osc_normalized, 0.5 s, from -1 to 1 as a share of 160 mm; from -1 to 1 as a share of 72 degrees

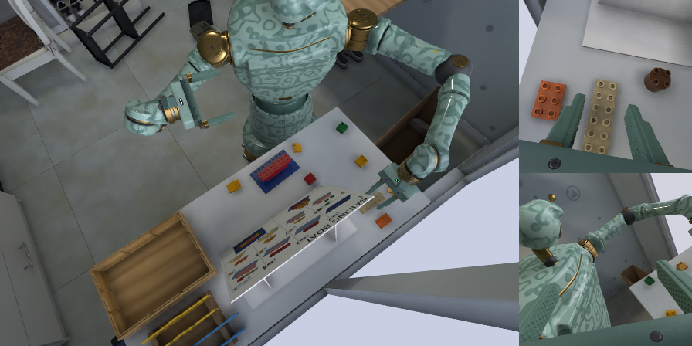R 428 -209 355, -26 96 -11, 94 22 -27, 110. L 678 216 46, 25 -54 -80, -90 -43 0, 46. Base. Camera 898 -127 942, -38 -2 -93, 11 99 -7

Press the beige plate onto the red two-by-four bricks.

[0.000, 0.000, 0.000, 0.000, 0.000, 0.000, -1.00, 0.004, 0.000, -0.092, 0.007, 0.002, 0.007, 0.17, 0.000, 0.000, 0.000]
